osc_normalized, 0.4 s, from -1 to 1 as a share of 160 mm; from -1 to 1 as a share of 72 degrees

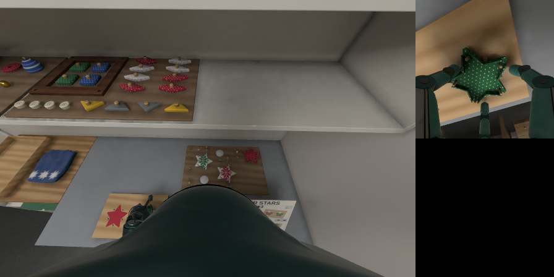R 163 323 41, 0 0 -100, -81 -59 0, 103, tips 0 -61 153, 52 30 152, -51 30 152. Base. Camera 101 0 897, 56 0 -83, 1 -100 0

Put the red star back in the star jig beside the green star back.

[0.044, -0.016, 0.083, 0.000, 0.000, -0.021, -0.39, 0.000, 0.000, 0.000, 0.000, 0.000, 0.000, 0.000, 0.000, 0.000, 0.000, 0.000, 0.000]
